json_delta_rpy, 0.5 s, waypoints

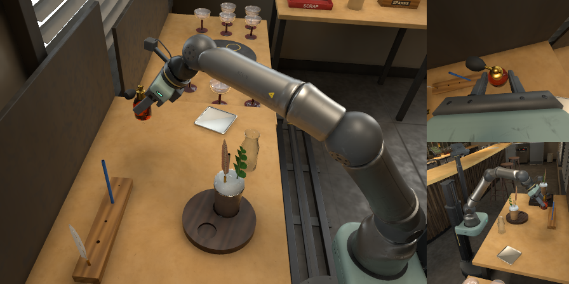R 712 -156 1111, 65 -11 -75, -17 -99 0, 45. Base. Camera 504 571 1653, 2 -74 -67, -100 -7 4

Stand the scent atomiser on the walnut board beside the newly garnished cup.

{"arm": {"position": {"x": -110.9, "y": 142.5, "z": 67.1}, "rotation": {"roll": 0.0, "pitch": 0.0, "yaw": -7.3}, "grip": 0.36}, "base": {"forward": 0.0, "left": -0.2, "turn_left": 0.0}}
